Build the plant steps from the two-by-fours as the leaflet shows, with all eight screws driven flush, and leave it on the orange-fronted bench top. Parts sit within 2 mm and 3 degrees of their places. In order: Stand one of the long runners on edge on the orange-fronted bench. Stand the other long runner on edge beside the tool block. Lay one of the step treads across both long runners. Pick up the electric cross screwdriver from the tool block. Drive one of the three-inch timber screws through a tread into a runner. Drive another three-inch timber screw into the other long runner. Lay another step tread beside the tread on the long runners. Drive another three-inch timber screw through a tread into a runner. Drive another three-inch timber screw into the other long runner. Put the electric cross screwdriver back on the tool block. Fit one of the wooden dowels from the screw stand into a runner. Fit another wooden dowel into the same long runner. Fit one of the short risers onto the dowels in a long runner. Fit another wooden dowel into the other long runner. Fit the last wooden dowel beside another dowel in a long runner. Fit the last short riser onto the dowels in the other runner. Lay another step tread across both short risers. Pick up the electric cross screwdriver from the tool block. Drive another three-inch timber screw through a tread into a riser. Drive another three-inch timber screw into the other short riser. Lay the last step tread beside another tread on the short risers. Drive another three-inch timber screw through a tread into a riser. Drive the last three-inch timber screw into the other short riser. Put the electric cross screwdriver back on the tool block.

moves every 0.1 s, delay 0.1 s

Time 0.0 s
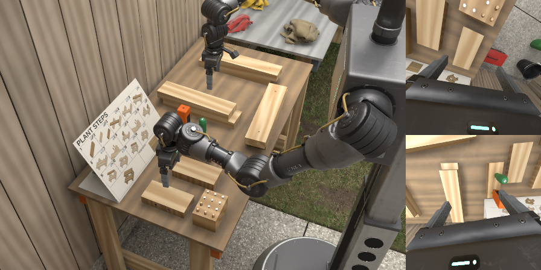C544 R516754590500600500473500404110e565662616 L478780491500600500472500404110e544738453

hold
R500502500 L500502500
R500507500e500507500 L500507500e500507500
R500514500e500514500 L500514500e500515500
R500521500e500521500 L500521500e500522500
R500526500e500526500 L500526500e501524500
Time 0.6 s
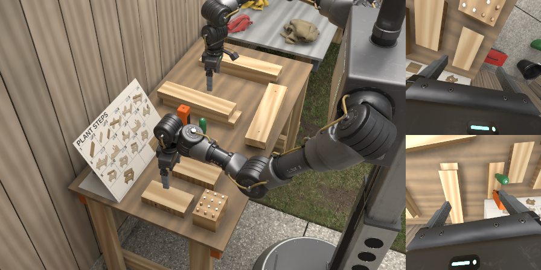C544 R516757590500600500473500404110e565664616 L478783491500600500472500404110e544741453

R500529499e500528500 L500529500e501524500
R500526499e500525500 L500526500e500523500
R500523500e500523500 L500523500e500523500
R500522500e500522500 L500522499e500524500
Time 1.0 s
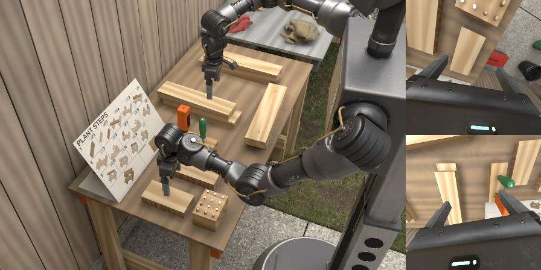C544 R516767590500600500473500404110e565675616 L478793491500600500472500404110e544750453

R500524500e500524500 L500524499e500524500
R500524500e500524500 L500524500e500524500
R500524500e500524500 L500524500e500524500
R500523500e500523500 L500523500e500524500
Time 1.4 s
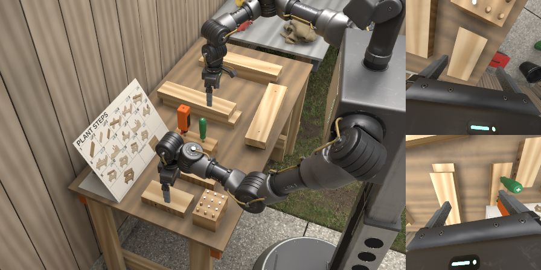C544 R516777590500600500473500404110e565684616 L478803491500600500472500404110e544759453

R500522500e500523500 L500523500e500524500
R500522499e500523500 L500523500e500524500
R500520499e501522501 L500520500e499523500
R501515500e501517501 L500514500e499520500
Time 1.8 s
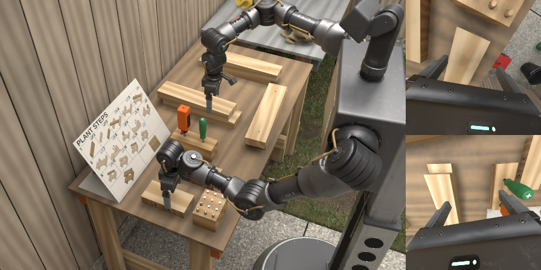C544 R516786590500600500473500404110e565693616 L478812491500600500472500404110e544768453

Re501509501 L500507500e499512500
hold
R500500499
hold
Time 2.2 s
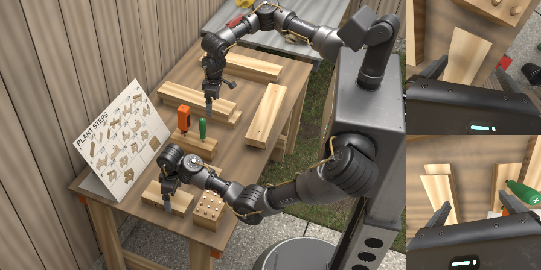C544 R516789590500600500473500404110e565697616 L478815491500600500472500404110e544774453

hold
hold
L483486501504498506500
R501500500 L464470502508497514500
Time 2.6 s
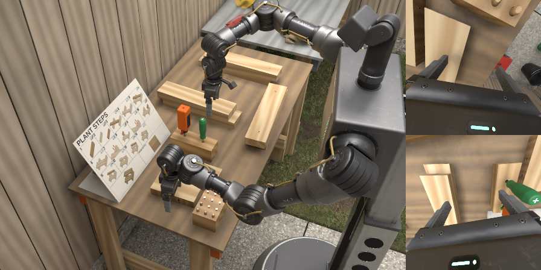C544 R516790590500600500473500404110e565697616 L478816491500600500472500404110e544774453

L445454502512495520500
L438448502514494523500
L434442501515493525500
L436437499515493526500
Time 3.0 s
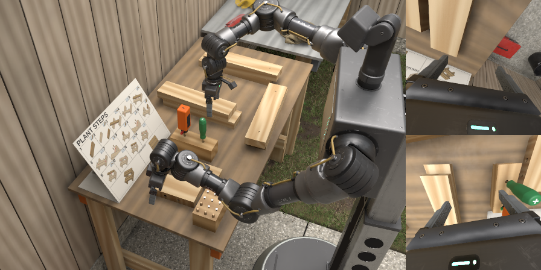C544 R516790590500600500473500404110e565697616 L460801492478597513477508403110e539770453

L440431495515493526500
L445426491514493526500
L448424488514493526500
L450422486514493526500
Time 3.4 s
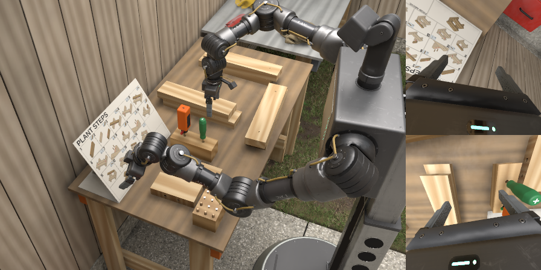C544 R516790590500600500473500404110e565697616 L436775491446580527482521404110e533764454

L457420481514492526500
L465418475513492525500
L471416471513492525500
L475414469512492525500
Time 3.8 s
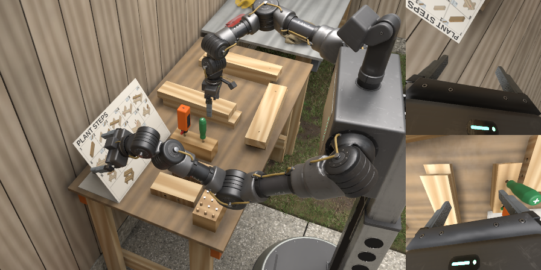C544 R516790590500600500473500404110e565697616 L419744484421551533482532407110e528757456

L479415467512492525500
L484416464512491525500
L492418460512491525500
L498418457512491525500
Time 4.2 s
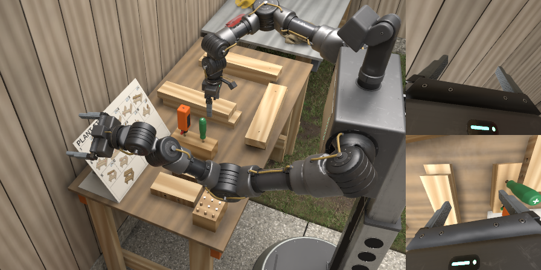C544 R516790590500600500473500404110e565697616 L410711472406517529480541411110e523750457

L502418454512491525500
L505418453512491525500
L513422450512491525500
L522427447512490526500
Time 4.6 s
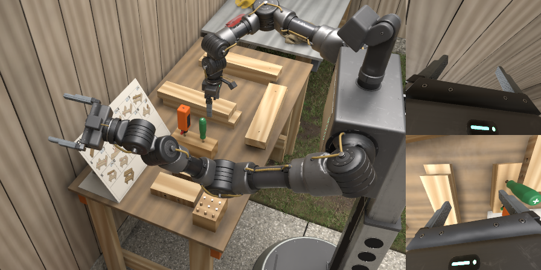C544 R516790590500600500473500404110e565697616 L410680454403482518475548416110e518744455

R500500500 L529430444511490526500
L532432443511490525500
L536436442511489525500e490483494
L541440442511489525500
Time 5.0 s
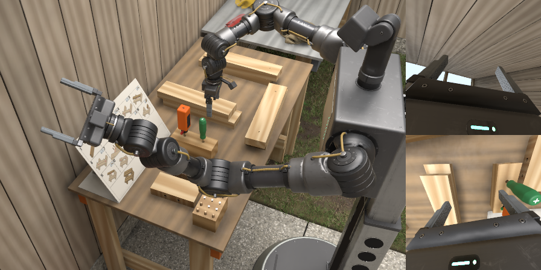C544 R516790590500600500473500404110e565697616 L420652433414449501469552420110e514739451

L547447442511488525500
L553451441511488526500
L557456441511488526500
L560460440511487526500
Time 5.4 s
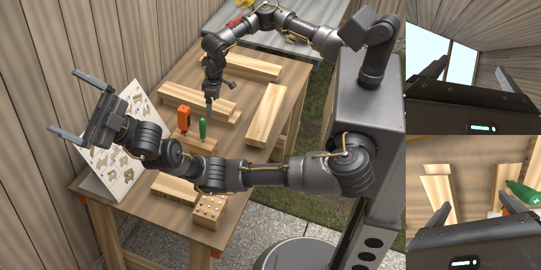C544 R516790590500600500473500404110e565697616 L437630411437425480463552423110e511733448

L564468442511487525500
L569477445511486525500
L572483446512486526500e494483496
L574486448512485526500
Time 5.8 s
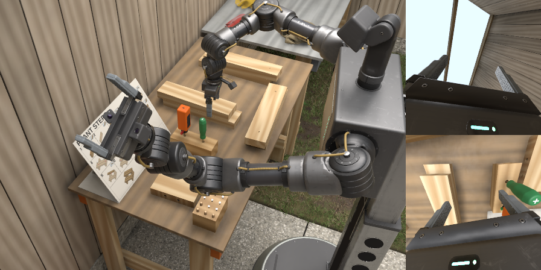C544 R516790590500600500473500404110e565697616 L461617388469414459459550424110e508728444

L576495452511484526500
L578505456511483526500
L579513459512483526500
L580517462512482526500
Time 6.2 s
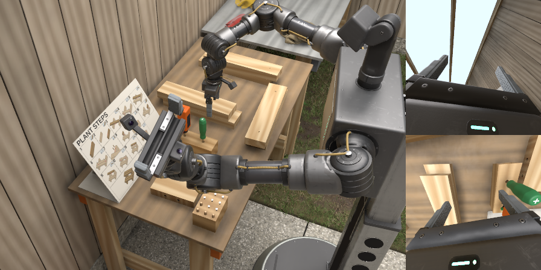C544 R516790590500600500473500404110e565697616 L490615369509417444458548423110e505722442

L579524469512481526500
L577532477512480526500e497485499
L575539482512480526500e497483499
L573543486512479525500e496480495
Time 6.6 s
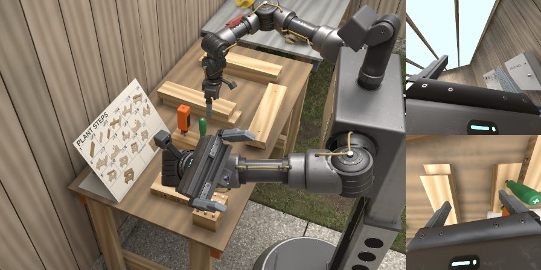C544 R516790590500600500473500404110e565697616 L520623356549437440461546420110e504716440

L568548495513477525500
L563554504514476525500
L557557513514475525500
L552559519514474524500
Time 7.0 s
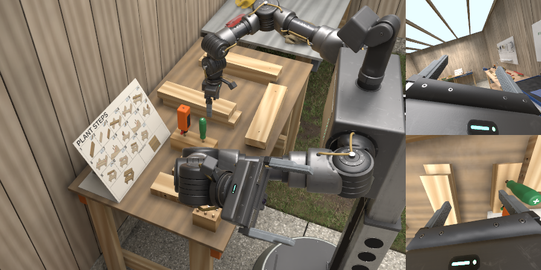C544 R516790590500600500473500404110e565697616 L547641353581468451470549418110e503710439

L545560528514473523500
L539556533513472522500
L535533532502472515500
L534506527488473506500
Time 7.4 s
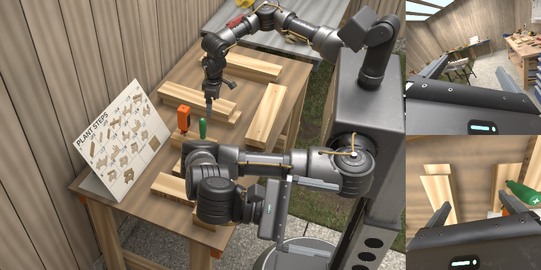C544 R516790590500600500473500404110e565697616 L565664362598502481483556419110e502704438

L532482525475473496500
L528470526469474489500
L520464532466475484500
L512465539464476482500
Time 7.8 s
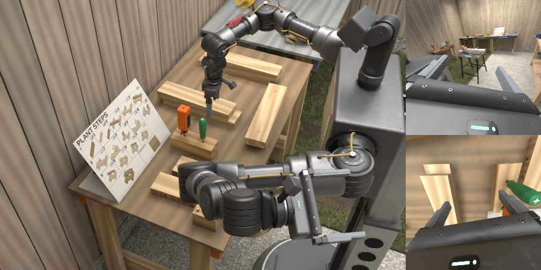C544 R516790590500600500473500404110e565697616 L577661373599503516514533406110e501710419

L503468545463478480500
L495473549463479479500
L487480550464480478500
L480487550464480477500
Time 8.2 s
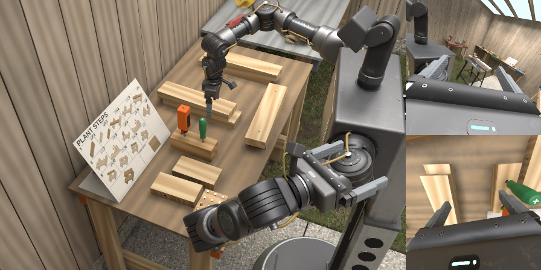C544 R516790590500600500473500404110e565697616 L580649389589495545543480412110e508720393

L474496550464481476500
L470503548465483475500
L467511546466484474500
L465518543466484474500
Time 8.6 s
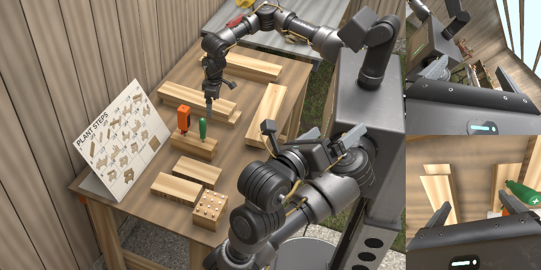C544 R516790590500600500473500404110e565697616 L571647408574499567547430446110e521724370

L464527538466485474500
L464534533466485473500
L466540527467486472500
L468545522467486472500
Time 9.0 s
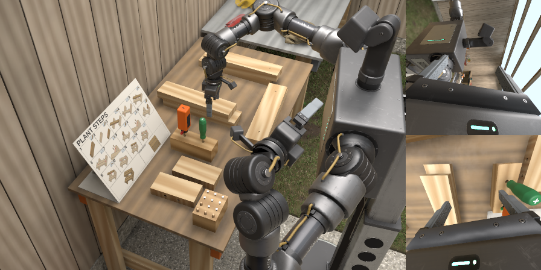C544 R516790590500600500473500404110e565697616 L558657423562509578524403493110e535721353

L471550516467487472500
L474554510467487472500
L480556503468488471500
L484557500468488472500e523472486
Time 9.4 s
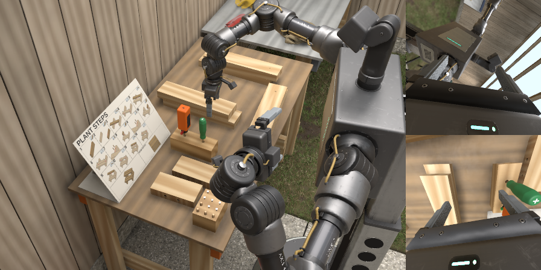C544 R516790590500600500473500404110e565697616 L547675430554523581485408536110e548713342

L486558503469489474500e504481497
L486555508472490478500e486493507
L491537508482494486500
L495516504
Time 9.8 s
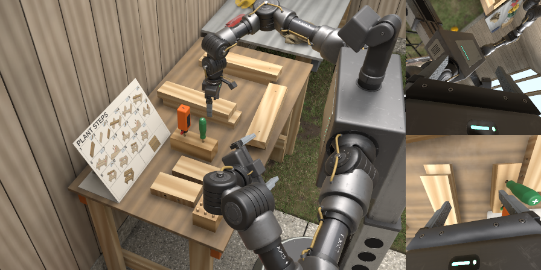C544 R516789590500600500473500404110e565697616 L541697431553536576450440563110e551707339

hold
L502499499499500501500
hold
hold
